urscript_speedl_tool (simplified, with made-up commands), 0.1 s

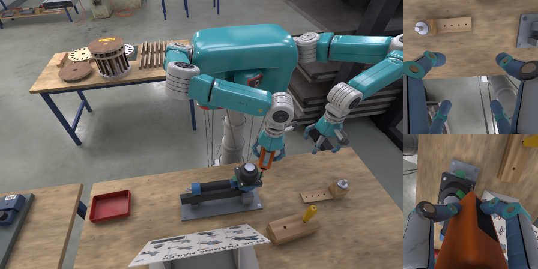R 194 610 457, -1 100 -1, -35 -1 -94, 35, tips 0 -23 122, 24 0 122, 0 25 122, -24 0 122. L 413 638 532, 0 100 0, -66 0 -75, 85, tips 0 50 124, 49 0 123, 0 -49 123, -49 0 123. Base. Camera 962, -4 73 68, 100 5 0

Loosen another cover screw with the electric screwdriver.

right: speedl(in_tool([0.000, 0.000, 0.000, 0.00, 0.00, 0.00]), a=5)
right: rq_move(215)
right: set_thumb([0.000, 0.000, 0.000])
right: set_index([0.000, 0.000, 0.000])
right: set_middle([0.000, 0.000, 0.000])
right: set_ring([0.000, 0.000, 0.000])
left: speedl(in_tool([0.000, 0.000, 0.000, 0.00, 0.00, 0.00]), a=5)
left: rq_move(81)
left: set_thumb([0.000, 0.000, 0.000])
left: set_index([0.000, 0.000, 0.000])
left: set_middle([0.000, 0.000, 0.000])
left: set_ring([0.000, 0.000, 0.000])
set_base([0.000, 0.000, 0.00])
